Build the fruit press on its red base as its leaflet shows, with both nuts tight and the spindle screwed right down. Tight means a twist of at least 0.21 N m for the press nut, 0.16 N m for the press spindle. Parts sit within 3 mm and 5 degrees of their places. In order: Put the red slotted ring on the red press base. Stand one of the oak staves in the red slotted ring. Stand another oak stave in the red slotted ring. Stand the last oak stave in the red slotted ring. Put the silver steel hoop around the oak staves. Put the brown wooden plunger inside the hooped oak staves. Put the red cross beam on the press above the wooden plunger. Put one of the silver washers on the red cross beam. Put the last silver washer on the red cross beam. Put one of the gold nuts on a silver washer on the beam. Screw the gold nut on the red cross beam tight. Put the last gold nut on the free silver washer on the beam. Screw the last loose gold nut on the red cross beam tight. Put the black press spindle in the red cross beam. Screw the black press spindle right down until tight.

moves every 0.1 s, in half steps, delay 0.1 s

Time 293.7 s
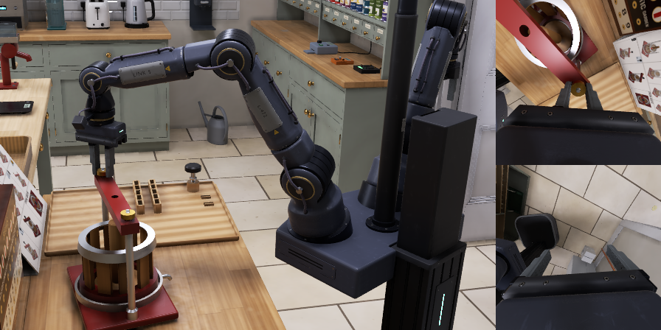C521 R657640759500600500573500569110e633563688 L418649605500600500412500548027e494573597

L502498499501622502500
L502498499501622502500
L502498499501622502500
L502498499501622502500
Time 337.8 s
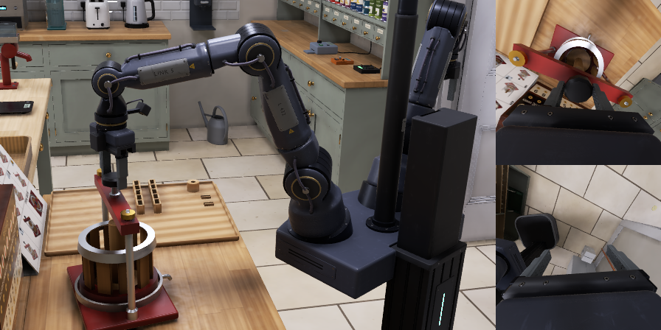C521 R658640759500600500573500569110e633563688 L430642577500600500565500424053e506568588

L502500499499538498500
L502500499499536498514
L502500499499524498510
hold
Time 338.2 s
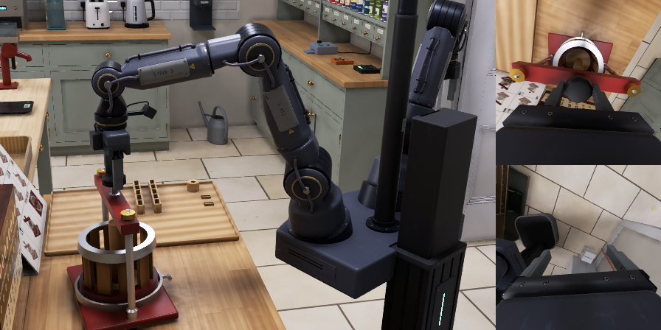C521 R658640759500600500573500569110e633563688 L430642577500600500543500410053e506568587

hold
hold
hold
L502500499500492500500
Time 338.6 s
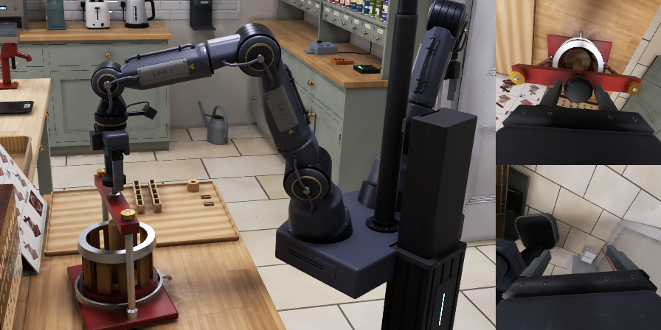C521 R658640759500600500573500569110e633563688 L431642577500600500542500409063e506568587

L502500499500454500500
L501498497500410500500
L499498498500388500500
L500500500500386500500
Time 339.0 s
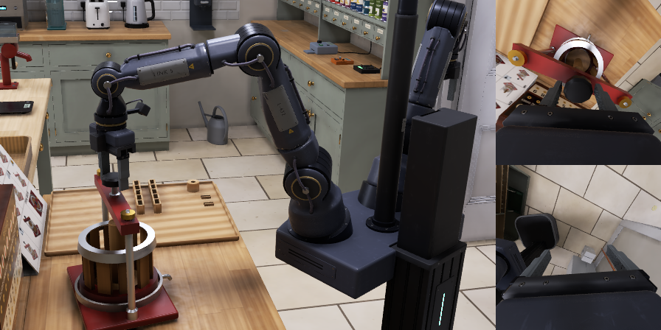C521 R658640759500600500573500569110e633563688 L430642576501600500576500435063e506568588

L502500499500384500500
L502498499498384501500
L502498499498384501500
L502498499500384500500
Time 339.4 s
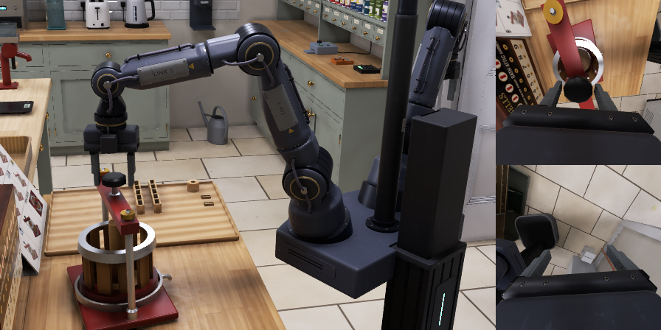C521 R658640759500600500573500569110e633563688 L430642577500600500599500512063e506568589

L501500497500382500500
L501500497500384500500
L502500499500384500500
L502498499500384500500
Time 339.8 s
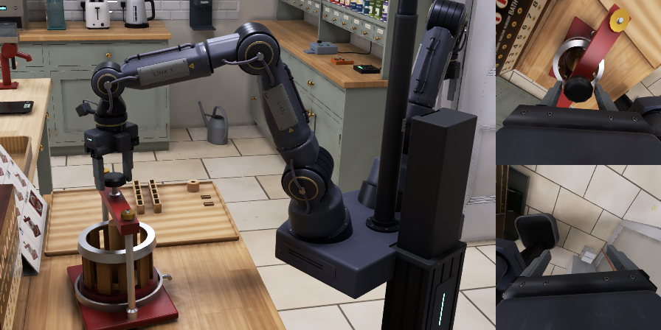C521 R658640759500600500573500569110e633563688 L431643576500600500548500588063e506568590

L500498500500384500500
L500498500500382500500
L502500499500386500500
L502500499500384500500
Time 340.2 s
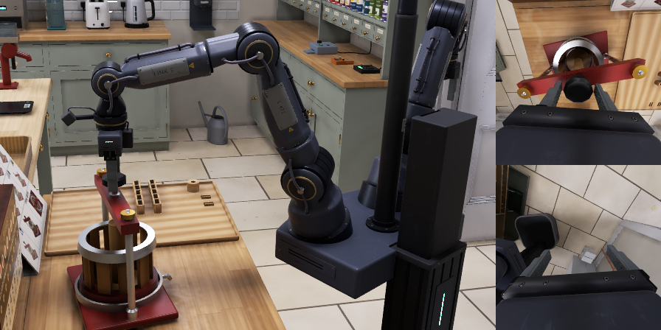C521 R658640759500600500573500569110e633563688 L430642577500600500477500597063e505568590

L502500499500386500500
L500500500500382500500
L502500499500384500500
L502498499498384501500
